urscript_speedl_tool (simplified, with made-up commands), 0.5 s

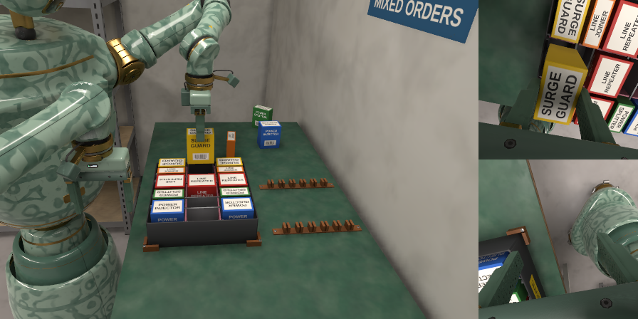R -248 431 547, 0 100 0, -99 0 -11, 86. L -82 380 799, 0 100 0, 13 0 -99, 41. Base. Camera 558, 2 49 87, 100 -5 0

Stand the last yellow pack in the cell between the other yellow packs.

right: speedl(in_tool([0.000, 0.000, 0.000, 0.00, 0.00, 0.00]), a=5)
right: rq_move(56)
left: speedl(in_tool([0.001, -0.002, 0.033, -0.02, 0.00, 0.02]), a=5)
left: rq_move(171)
set_base([0.000, 0.000, 0.000])
